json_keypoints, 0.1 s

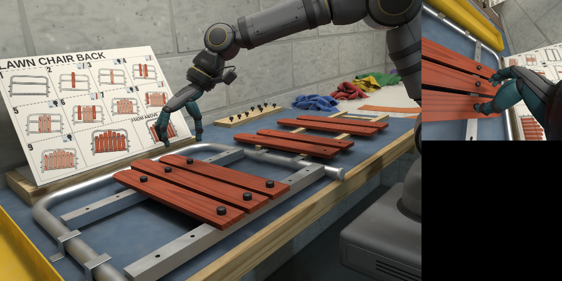R 458 314 103, 1 0 -100, 51 86 1, 54, tips 13 6 105, 20 73 106, 6 73 105. Base. Camera -104 725 289, 73 -63 -27, -67 -73 -10
{"arm": {"points": [456.9, 313.1, 223.2, 438.9, 281.8, 103.0, 476.9, 345.5, 103.5], "thumb": [12.7, 6.0, 104.8], "index": [20.3, 73.0, 105.7], "middle": [5.7, 72.6, 105.0]}, "base": [0.0, 0.0, 0.000]}

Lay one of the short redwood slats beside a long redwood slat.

{"arm": {"points": [451.7, 237.7, 223.2, 437.3, 203.5, 103.2, 465.9, 272.2, 103.3], "thumb": [12.7, 5.7, 104.8], "index": [20.3, 73.4, 105.6], "middle": [5.8, 72.8, 104.9]}, "base": [0.0, 0.1, 0.000]}
